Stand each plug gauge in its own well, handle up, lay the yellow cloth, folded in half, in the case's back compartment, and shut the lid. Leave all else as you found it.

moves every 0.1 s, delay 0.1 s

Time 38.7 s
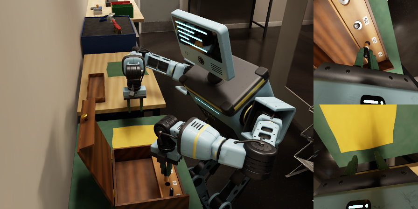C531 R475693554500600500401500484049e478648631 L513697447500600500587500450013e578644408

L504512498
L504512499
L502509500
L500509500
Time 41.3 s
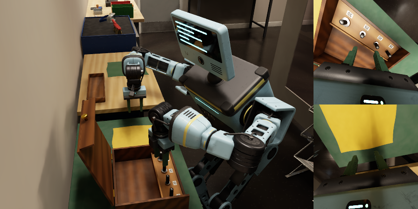C531 R475693554500600500401500484049e478648631 L507689458500600500547500412049e570642413

L486502524500534501500e480503514
L486502524500534500500e480503515
L486503523500534500500e479503517
L486502523500534500500e481505516
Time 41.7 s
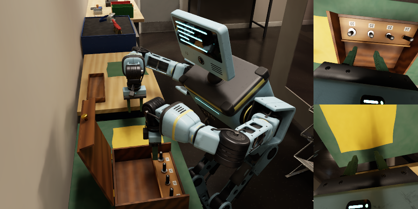C531 R475693554500600500401500484049e478648631 L501690468500600500497500400049e561643419

L487502524500535501500e482503517
L487502524500535501500
L486502523500534500500
L486501524501534500500
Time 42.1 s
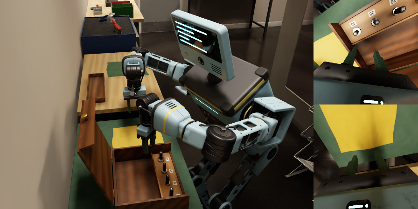C531 R475693554500600500401500484049e478648631 L495691478500600500447500415049e553644427

L486502524500534500500
L487502523500534501500e485503520
L487502523500533501500e487502520
L488502521500530501500e488502519
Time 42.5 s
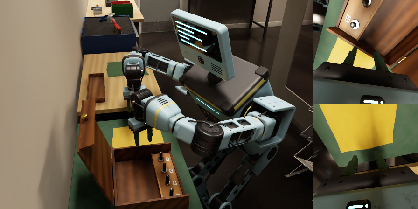C531 R475693554500600500401500484049e478648631 L489691489500600500412500453049e545646436

L491502516500524500500e491503515
L494500511500516500500e494501511
L497501506500508500500e497501506
Le500499501
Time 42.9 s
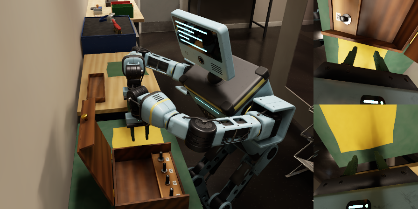C531 R475693554500600500401500484049e478648631 L485692495501600500401500483049e541647443

hold
hold
hold
R500509501500501500500 L499509503500501500500
R501519501 L499519507
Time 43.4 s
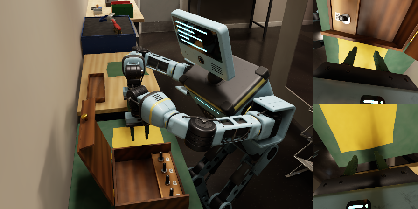C531 R475693554500600500401500484049e478648631 L485692495500600500401500484049e540647443

R501529501500502500500 L499528511500502500500
R501536501499503500500 L499534513500502500500
R501537502e501512503 L499536512500502500500
R501534501500501500500e499508501 L500535508
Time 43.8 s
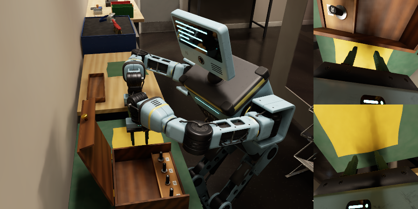C531 R475705555500600500401500487049e478653632 L484704499500600500401500486049e538654446

R500527500 L500529504e500513500
R500521500 L500522501e500509500
R500515500 L500516500e501507499
R500510500 L500512500
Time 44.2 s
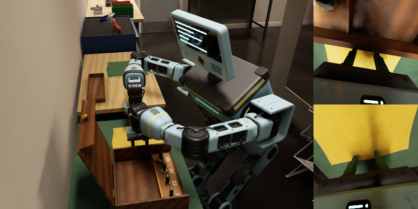C531 R475718555500600500401500488049e477656632 L484716501500600500401500487049e537660447

R500505500
hold
hold
R500504500500500499490 L500505500501500500490
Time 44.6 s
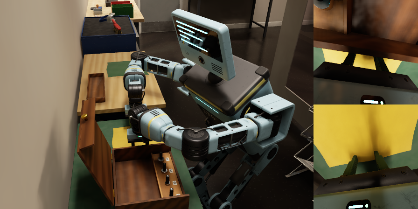C531 R475719555499600500401499488049e477656632 L484718501500600500401500487049e537661447

R500504500500499499490 L500504500501500500490
R500504500500499500490 L500504499500499500490
L499504499500499500490
R500504500500499499500 L499504499500499499490
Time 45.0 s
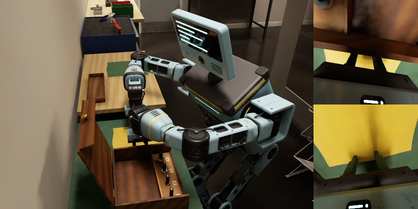C531 R475719555499600500401499487049e477656632 L484718501500600500401500487038e537661447

R500504500500499499490 L499504499500499499490
R500504500500499500490 L500504500500499500490
R501504500500498500490 L501504500500499500490
R500504501500499499490 L501504500500499500490
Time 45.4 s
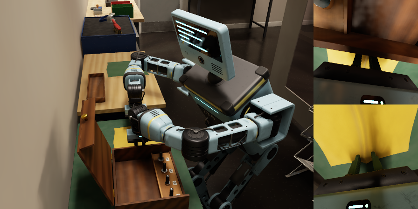C531 R475719555499600500401499486031e477656632 L484718501500600500401500485020e537661447

R499503501500499499490 L500504499500499499493
R499502501500499500490 L499503499500500499495
R500501501500500500491 L499501499
R500499500501500499493 L500500499
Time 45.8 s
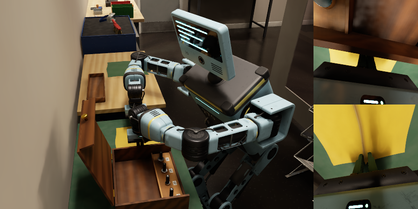C531 R475719555499600500401499484013e477657632 L484718501500600500401500485003e537661447

R500498500 L500499499
R500498500500500500495
L500499500
hold
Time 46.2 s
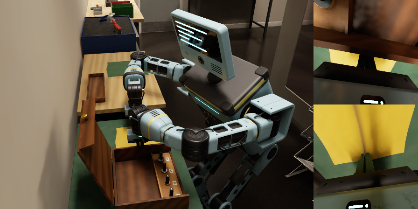C531 R476719555500600500401500484002e477656632 L484718501500600500401500485003e537661447

hold
R500491500500500501500 L500490500500500501500
R500480500500500502500 L500479500500500502500
R500468500500500504500 L500468500500500504500
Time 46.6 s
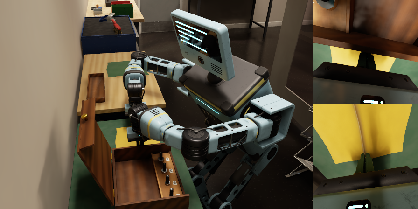C531 R475716555499600500401499484002e477656632 L484715501499600500401499485003e538660446

R500460500500500504500 L499460500499500504500e503475498
R500454500499500505500 L500453500499500505500e504471498
R500450500499500505500 L500449501499499505500
R500448499500500505500 L500447501499499505500
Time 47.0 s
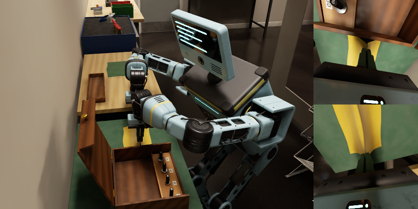C531 R475697555492600498402492485002e479650633 L484697502492600499402492485003e539650445

R500448498500500506500e502476494 L499447500499500506500e505470503
R499448499500500506500e503475494 L499448499499500506500e507470503
R500449496500499505500e502476491 L500449496499500505500e508472502
R500458484499499504500 L500458484500500504500e511478494
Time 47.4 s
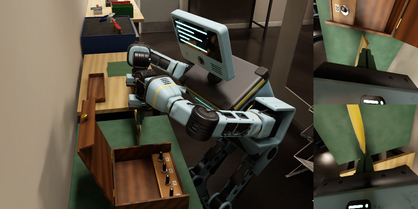C531 R475674554484599498403484485002e480641631 L484673501484599497403483484003e541638446

R499469470500500504500 L500469470500500503500
R499484457 L500484457500500502500
R500495450500500501500 L500495449
R500501447 L499501447
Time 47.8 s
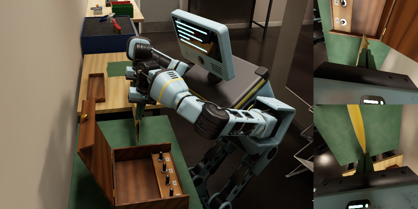C531 R476663540480598497403480484002e477631617 L485662487479598497403479484003e547631440

R500502447e495488451 L500502447
R500502447 L500502447499499500500
R500501447499499500500 L501502447e519505477
R500502447 L500502447e519505479
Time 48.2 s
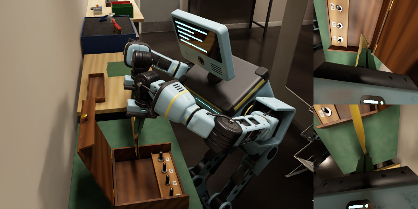C531 R476663516480598497403480484002e474626595 L485662464480598497403479484003e555635428

R500502447 L500502446e518506481
R500502446 L500502446e516505484
R499503447 L501503448500499500500e514506486
R499509453 L500509453e511509488
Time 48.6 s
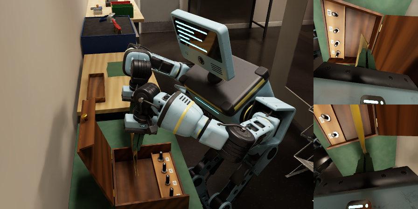C531 R476664493480598497403480483002e477624573 L485663440480598497404479484003e563637419

R498516461 L499516461e508510490
R496526475 L497525476e505512492
R495533489 L496532489e504515493
R491534496 L492533496
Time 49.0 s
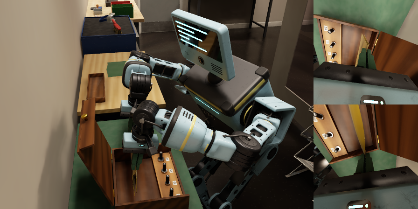C531 R476673479480598497404479483002e481628557 L485672426480598497404480483003e567642415

R487530498 L488530498
R481524497 L482524498
R478517497 L478518497
R479512497 L480513498
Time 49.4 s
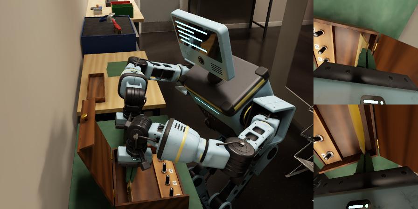C531 R469685477480598497404479483002e478635556 L478684425480598497404480483003e564648415

R483509497 L484509498
R491505498 L491505498
L497502499
R500500500
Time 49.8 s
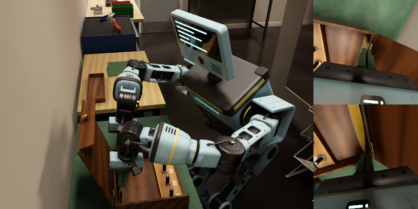C531 R463688476480598497404479483002e478638555 L473687423480598497404480483003e558650420

hold
hold
hold
hold
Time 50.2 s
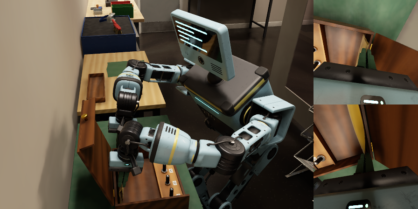C531 R463688476479598497404479483002e478638555 L473687424480598497404479483003e558650420

hold
hold
hold
hold
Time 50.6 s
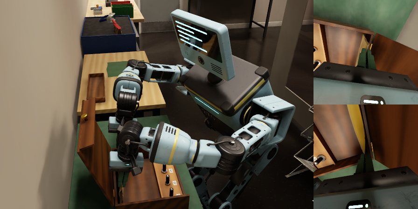C531 R463688476479598497404479483002e478638555 L473687424480598497404479483003e558650420

hold
hold
hold
hold
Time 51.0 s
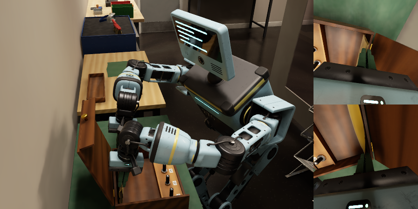C531 R463688476479598497404479483002e478638555 L473687424480598497404479483003e558650420

hold
R507508502 L507507502
R515516503 L515516503
R520521503 L520521502
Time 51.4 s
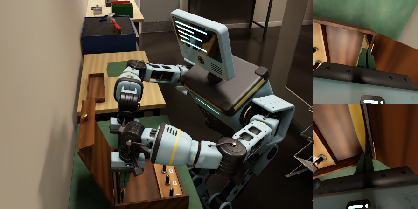C531 R465690477479598497404479483002e478639555 L475689424480598497404479483003e560651418

R521521503 L521522502e520509484
R521522504 L521522503
R521522505 L521521504
R520522504 L521521504
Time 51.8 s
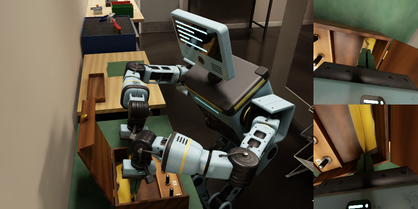C531 R475700478479598497404479483002e476642556 L484699426479598496404479483003e568655412

R520520503 L521520503
R521521503 L521521503
R520520503 L520520503
R518518504 L518518503
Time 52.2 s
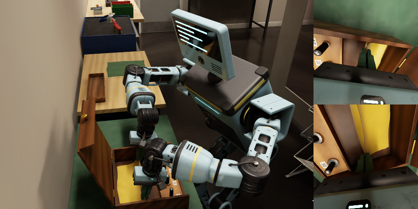C531 R484709480479598497404479483002e476645556 L493708427480598497404479483003e576660407

R515515503 L515515503
R509509501 L509509502
hold
L500500500
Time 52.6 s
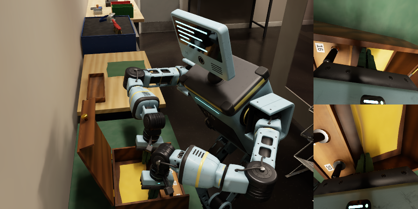C531 R489714481479598497404479483002e476648555 L498713428480598497404479483003e581664404

hold
R500500500500500500518 L500500500500500500517
hold
hold
hold
